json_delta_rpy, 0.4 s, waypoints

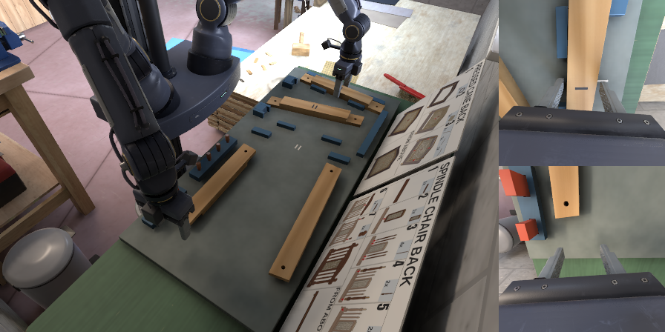R 402 -436 105, 0 0 -100, 100 8 0, 60. L 489 344 44, 0 0 -100, 11 99 0, 60. Base. Camera 752 -663 719, -37 56 -74, 84 54 0

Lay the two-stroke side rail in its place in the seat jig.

{"right": {"position": {"x": -0.1, "y": 0.2, "z": 0.2}}, "left": {"position": {"x": -7.4, "y": -29.0, "z": 37.3}, "rotation": {"roll": 0.0, "pitch": 0.0, "yaw": 4.0}}, "base": {"forward": -0.1, "left": -0.1, "turn_left": 0.0}}
